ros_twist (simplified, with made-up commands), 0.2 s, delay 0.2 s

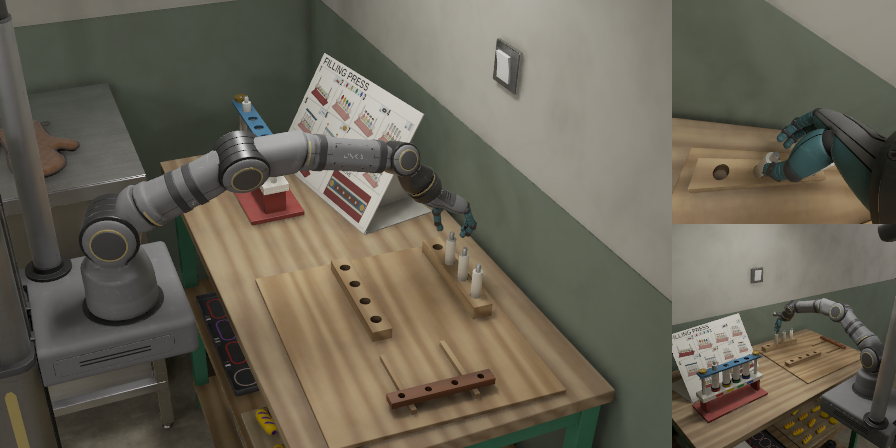R 724 -44 124, 14 22 -97, 82 -58 -1, 34, tips 13 16 105, 18 63 106, 3 62 105. Base. Camera -33 -1346 1085, 30 79 -54, 93 -36 0

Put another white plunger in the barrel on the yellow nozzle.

twist: {linear: {x: -0.001, y: 0.000, z: -0.003}, angular: {x: 0.00, y: 0.00, z: 0.00}}
gripper: {position: 0.034}
thumb: {thumb_x: 0.000, thumb_y: 0.000, thumb_z: 0.000}
index: {index_x: 0.000, index_y: 0.000, index_z: 0.000}
middle: {middle_x: 0.000, middle_y: 0.000, middle_z: 0.000}
cmd_vel: {linear: {x: 0.000, y: 0.000}, angular: {z: 0.00}}
